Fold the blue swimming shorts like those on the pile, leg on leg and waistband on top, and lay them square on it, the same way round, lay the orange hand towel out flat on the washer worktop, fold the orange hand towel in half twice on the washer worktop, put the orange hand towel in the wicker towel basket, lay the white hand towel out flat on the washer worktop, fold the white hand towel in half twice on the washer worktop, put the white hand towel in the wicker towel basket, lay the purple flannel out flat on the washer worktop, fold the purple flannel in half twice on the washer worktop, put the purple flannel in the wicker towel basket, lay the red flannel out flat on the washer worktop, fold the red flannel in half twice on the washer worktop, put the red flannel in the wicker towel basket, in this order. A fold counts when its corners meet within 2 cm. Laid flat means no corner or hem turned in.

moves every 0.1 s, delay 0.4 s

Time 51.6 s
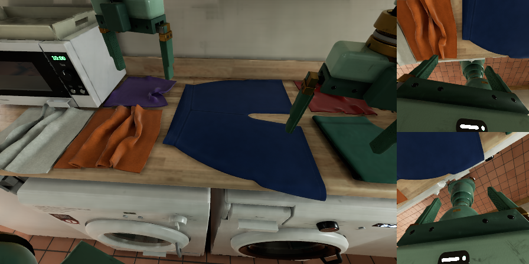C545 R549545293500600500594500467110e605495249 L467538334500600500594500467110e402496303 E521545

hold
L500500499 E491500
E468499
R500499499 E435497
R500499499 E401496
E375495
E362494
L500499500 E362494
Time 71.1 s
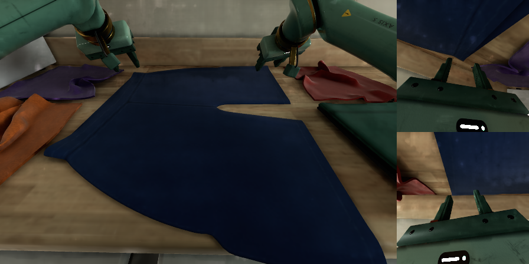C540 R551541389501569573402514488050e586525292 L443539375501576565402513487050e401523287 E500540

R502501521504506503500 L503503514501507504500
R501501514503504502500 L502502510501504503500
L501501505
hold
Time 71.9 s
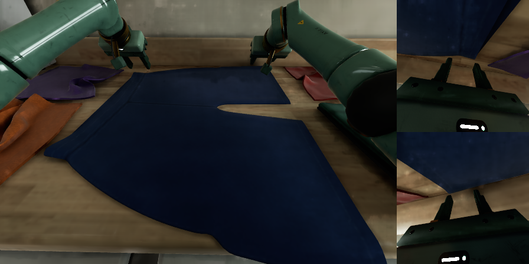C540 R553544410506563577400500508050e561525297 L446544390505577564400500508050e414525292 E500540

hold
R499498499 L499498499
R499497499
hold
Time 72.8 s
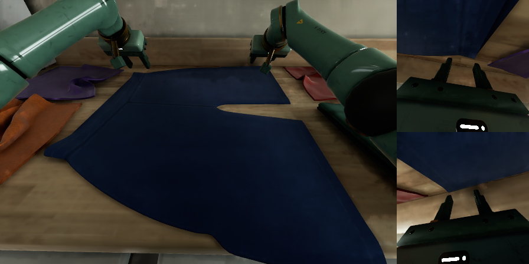C540 R553543410507562578400500509050e561525298 L446544389505577564400500508050e414525292 E500540

R500508501 L503507499
R500508501 L503507499
R499507500 L503506499501500500500e497501500
R500505500 L502504499
R500506500 L501503500
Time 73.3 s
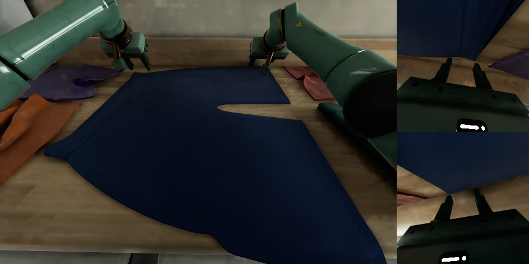C540 R552545410507562578400500509050e561526298 L446545389505577564400500508050e414526292 E500540

hold
L501501500
hold
hold
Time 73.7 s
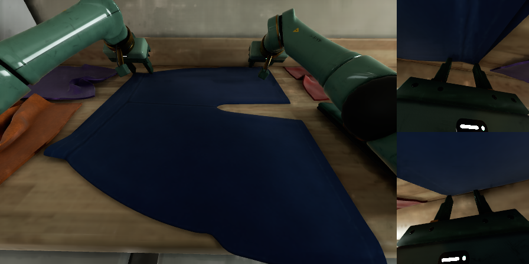C540 R552547411507562578400500509050e561528298 L448548389505576564400500509050e413527292 E500540

hold
hold
L500500501
L500500502
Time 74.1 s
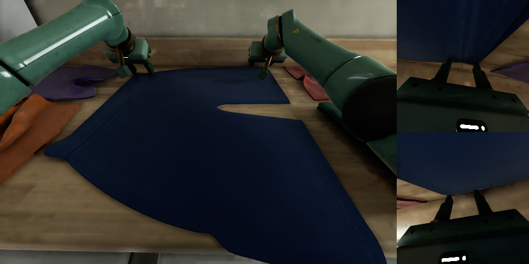C540 R552547411507561579400500509050e561528298 L448548389505576564400500509050e413527293 E500540

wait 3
L500501500
R500505500 L500502500
R500504500 L500504500
L500504500
L500503500
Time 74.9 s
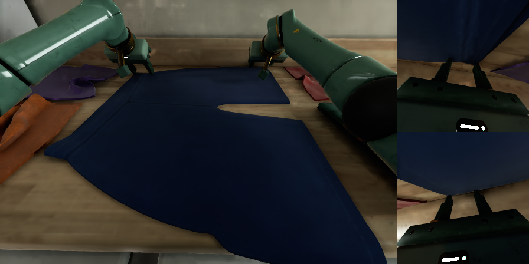C540 R552547411507561579400500509050e562528298 L448548390505576564400500509050e413527293 E500540

R500503500 L500504500
hold
hold
R499504500
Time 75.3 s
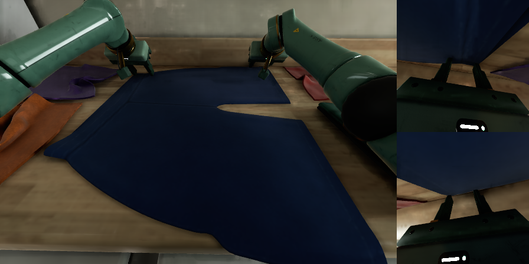C540 R552547411507562578400500509050e561528298 L448549390505576565400500509050e413527292 E500540

hold
hold
hold
R500503500
hold
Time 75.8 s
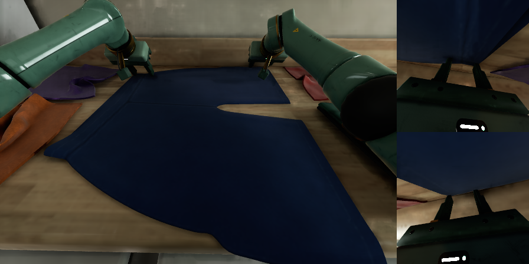C540 R552547411507562578400500509050e561528298 L448549390505576565400499509050e412528293 E500540

R500504500 L500504500
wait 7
R499503500499500500493 L500503500499500499493
R498504500 L502504500
R497504500499500500490 L503504500499500500493
R497504500 L504504500
R496504500499500501492 L504503500499500500494
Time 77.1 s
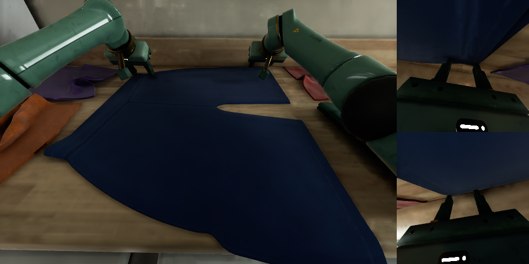C540 R552547411507562578400500509048e561527298 L448549389505576565400500509043e412528292 E500540

R495504500 L504504500
R496504500499500500494 L504504500499500499493
R496504500 L505504500
R497504501499500500494 L504504500499500500494
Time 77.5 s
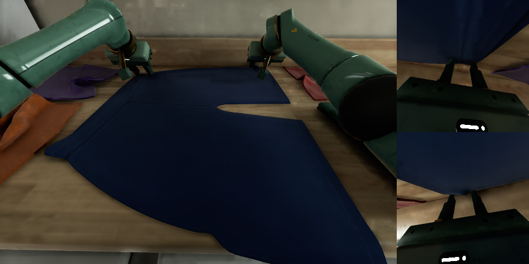C540 R551547411507562578400500509030e560527298 L449549389505576565400499509031e413527293 E500540

R496504501 L505504500
R496504500499500500493 L504504500499501499493
R496504500 L505504500
R497504500499500501494 L504504500499500500493
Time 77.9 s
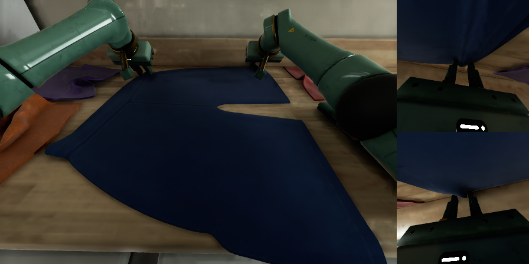C540 R550547411507562578400500509019e558527298 L450549389505576565400500508019e413527293 E500540

R495504500499500501494 L505504500499500500493
R496504501499500500495 L505504500500500500495
R496504500499500500495 L504504500500500500495
R498504500 L502504501499500500495
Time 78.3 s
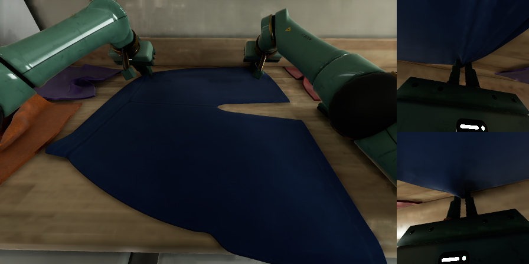C540 R548547411507562578400500509010e555526298 L451549389506576565400500509011e414527293 E500540

hold
hold
hold
R500496499e496496499 L501498500499500499500
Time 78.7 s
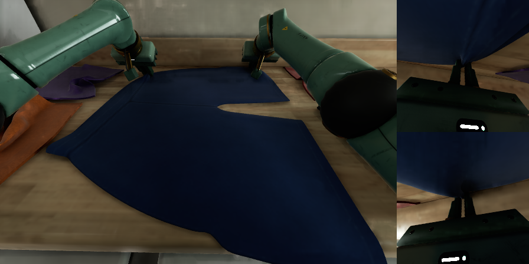C540 R547547411507562578400500509009e552526298 L452549389505576565400499509011e415527293 E500540

R500487497e495491498 L501491499
R500475495e496485497 L500482497
R500467492e500483496 L499475494
R499466490e517488498 L499475493
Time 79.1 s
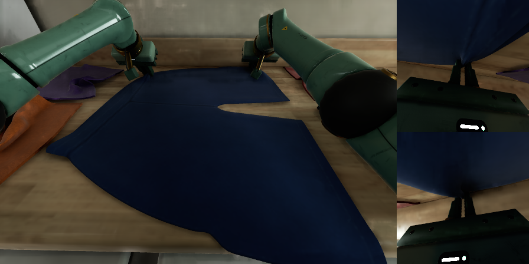C540 R547547411507562578400500509009e551526298 L452549389505576565400499509011e415527293 E500540

R499469488 L499478492
R499471485 L500479490499500500500
R499470481 L499479488
R499472478 L498480487
